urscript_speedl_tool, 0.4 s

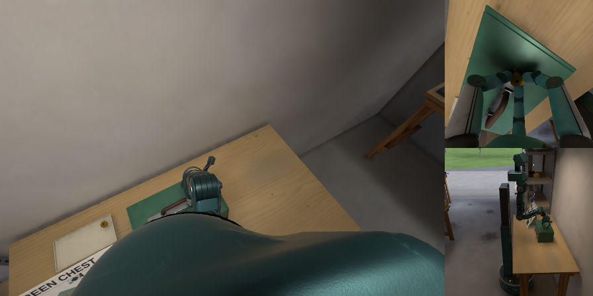R -80 705 249, 0 100 0, 51 0 -86, 18, tips 0 -22 151, 14 8 151, -12 7 151. Base. Head -26 57. Camera 876, 0 84 54, 100 0 0

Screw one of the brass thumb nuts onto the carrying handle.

speedl(in_tool([0.000, 0.000, 0.000, 0.00, 0.00, 0.00]), a=5)
rq_move(218)
set_thumb([0.000, -0.061, 0.030])
set_index([0.076, 0.043, 0.054])
set_middle([-0.072, 0.041, 0.053])
set_base([0.000, 0.000, 0.000])
set_head([0.00, 0.00])
